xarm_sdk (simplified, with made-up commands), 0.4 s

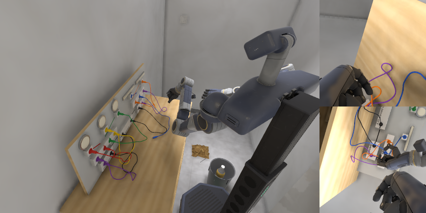R 470 -200 185, 88 -19 -44, 21 98 0, 11, tips 17 28 106, 17 66 108, 6 43 74, -10 40 66, -22 40 59. L 584 63 152, 22 64 -73, -71 62 34, 11, tips 17 -28 107, 18 -65 108, 6 -43 74, -10 -40 66, -21 -39 60. Base. Camera -244 698 878, 67 -45 -59, -55 -84 2
right.set_servo_cartesian([470.5, -200.4, 184.6, 179.7, 64.1, 167.4])
right.set_gripper_position(100)
right.move_thumb(17.3, 28.2, 106.3)
right.move_index(17.4, 65.8, 107.8)
right.move_middle(5.8, 43.1, 73.9)
right.move_ring(-9.9, 39.9, 66.0)
right.move_little(-21.8, 39.6, 59.3)
left.set_servo_cartesian([584.0, 63.3, 152.0, 155.3, 36.1, -146.6])
left.set_gripper_position(98)
left.move_thumb(17.4, -28.2, 106.6)
left.move_index(18.0, -65.4, 107.7)
left.move_middle(6.3, -43.2, 74.2)
left.move_ring(-9.8, -40.1, 66.3)
left.move_little(-21.4, -39.1, 59.9)
base.move(0.0, 0.0, 0.0)

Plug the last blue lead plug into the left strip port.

right.set_servo_cartesian([470.5, -200.7, 184.6, 179.8, 64.1, 167.4])
right.move_thumb(17.1, 28.2, 106.3)
right.move_index(17.2, 65.4, 107.6)
right.move_middle(5.7, 43.2, 74.2)
right.move_ring(-9.9, 39.8, 66.0)
right.move_little(-21.2, 39.6, 59.1)
left.set_servo_cartesian([583.9, 63.3, 151.8, 155.3, 36.1, -146.6])
left.set_gripper_position(97)
left.move_thumb(17.5, -28.0, 106.7)
left.move_index(18.0, -65.5, 107.7)
left.move_middle(6.2, -43.3, 73.7)
left.move_ring(-9.8, -40.2, 66.3)
left.move_little(-21.2, -39.1, 60.0)
base.move(-1.0, 0.0, 1.6)
